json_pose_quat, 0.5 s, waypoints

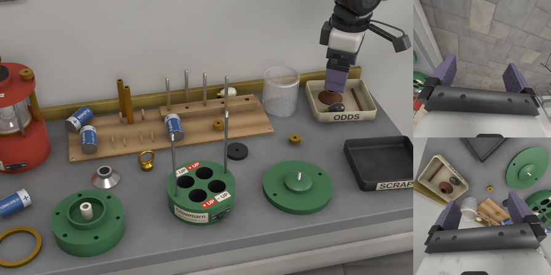R 240 -239 185, 0 0 -100, 48 88 0, 94. L 200 241 185, 0 0 -100, 0 100 0, 94. Base. Camera 592 629 786, -7 -76 -65, -99 10 0
{"right": {"position": [0.240, -0.239, 0.185], "rotation": [0.000, 0.248, 0.969, 0.001], "gripper": 0.094}, "left": {"position": [0.200, 0.241, 0.185], "rotation": [0.000, 0.000, -1.000, -0.001], "gripper": 0.094}, "base": [0.000, 0.000, 0.000]}

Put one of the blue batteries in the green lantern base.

{"right": {"position": [0.240, -0.240, 0.185], "rotation": [0.000, 0.248, 0.969, 0.000]}, "left": {"position": [0.201, 0.240, 0.185], "rotation": [0.000, 0.000, -1.000, 0.000]}, "base": [0.071, 0.008, -0.220]}
